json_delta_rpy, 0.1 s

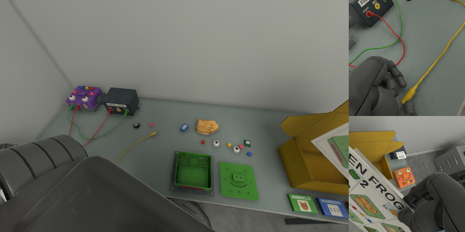R 318 -405 572, -19 11 -97, 84 -49 -23, 0, tips 16 41 124, 21 53 125, 4 51 124, -12 50 123, -27 51 108. L -10 646 10, -4 -21 -98, -98 17 0, 13, tips 17 -27 106, 17 -67 108, 6 -44 74, -10 -41 66, -21 -40 59. Base. Head 30 52. Camera 54 38 664, 53 31 -79, 50 -87 0

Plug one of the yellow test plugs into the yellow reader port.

{"right": {"ring": {"ring_x": -0.4, "ring_y": -1.1, "ring_z": -0.1}}, "left": {"position": {"x": -0.4, "y": -0.4, "z": 6.4}, "rotation": {"roll": 0.0, "pitch": 0.0, "yaw": 4.6}}}
